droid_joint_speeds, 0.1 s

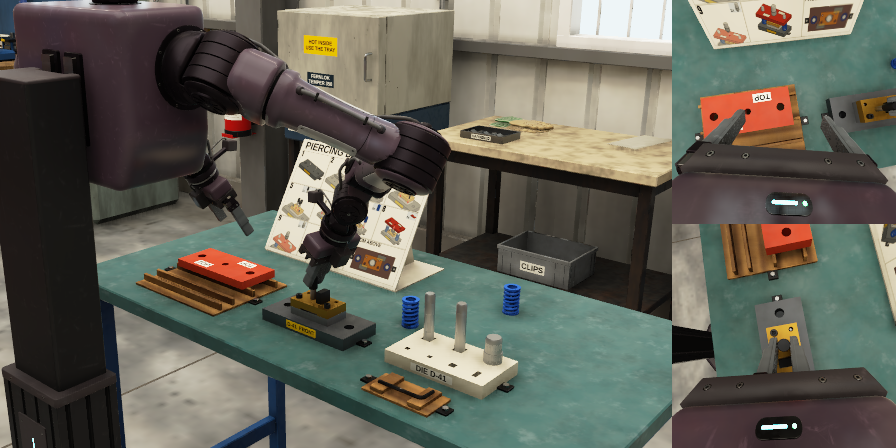R joints 51 55 -82 106 -48 -8 -135, 404 -103 103, 6 49 -87, 99 -12 -1, 17. L joints 11 47 -37 127 -61 -60 -79, 412 135 169, 49 -13 -86, -25 -97 0, 110. Torso joints 906. Base. Camera -762 -1142 724, 73 61 -31, 64 -76 0

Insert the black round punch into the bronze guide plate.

[-0.04, -0.01, -0.02, -0.05, 0.06, 0.00, -0.06, 1.00, 0.00, 0.00, 0.00, 0.00, 0.00, 0.00, 0.00, 0.00, 0.000, 0.000, 0.000, 0.00]
